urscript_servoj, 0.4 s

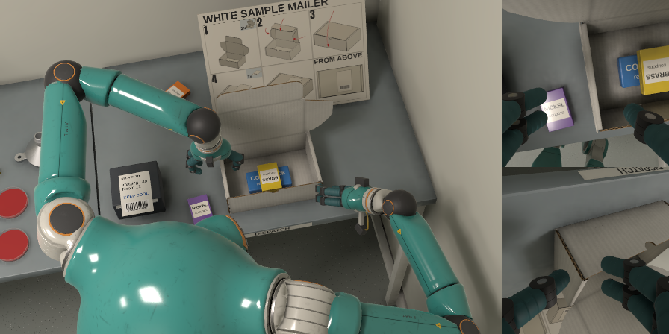R joints 22 64 -22 116 -87 49 86, 426 -180 89, 30 73 -62, -62 64 45, 28, tips 0 -23 145, 12 22 146, -12 22 146. L joints 98 50 -82 123 -97 83 22, 380 82 148, 17 4 -98, 29 -96 1, 69, tips 0 44 146, 12 -42 147, -12 -43 147. Torso joints 477. Base. Camera -427 -372 1659, 47 21 -86, 33 -94 -6
servoj([0.3899, 1.1157, -0.3868, 2.0235, -1.5240, 0.8492, 1.5032]) # right
rq_move(198) # right
set_thumb([0.000, -0.023, 0.145]) # right
set_index([0.012, 0.022, 0.146]) # right
set_middle([-0.012, 0.022, 0.146]) # right
servoj([1.7112, 0.8781, -1.4252, 2.1544, -1.6996, 1.4492, 0.3766]) # left
rq_move(115) # left
set_thumb([0.000, 0.044, 0.146]) # left
set_index([0.012, -0.042, 0.147]) # left
set_middle([-0.012, -0.043, 0.147]) # left
set_torso([0.477])
set_base([0.000, 0.000, 0.0000])

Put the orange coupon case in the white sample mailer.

servoj([0.3907, 1.1164, -0.3865, 2.0237, -1.5240, 0.8497, 1.5040]) # right
servoj([1.6159, 1.2836, -1.4162, 2.3580, -1.7018, 1.3525, -0.0125]) # left
rq_move(114) # left
set_middle([-0.012, -0.042, 0.147]) # left
set_base([0.000, 0.000, 0.0003])
